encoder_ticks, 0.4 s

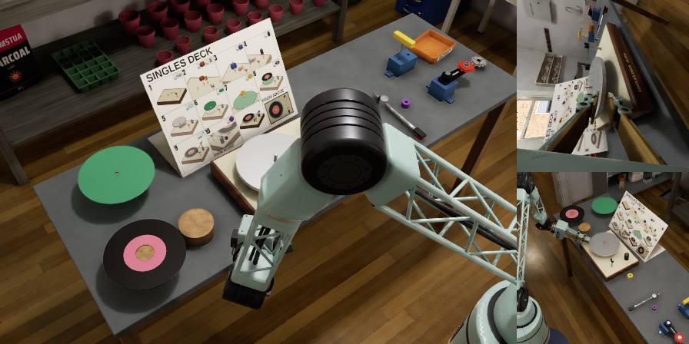R joints -52 48 120 101 -73 78, 658 292 106, 67 -67 -32, -23 23 -95, 21. Torso joints 159. Camera 0 806 1207, 52 -38 -76, -58 -81 1
1454,2593,3414,3197,1217,2930,21,159

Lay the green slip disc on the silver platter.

1442,2590,3405,3197,1218,2914,22,159
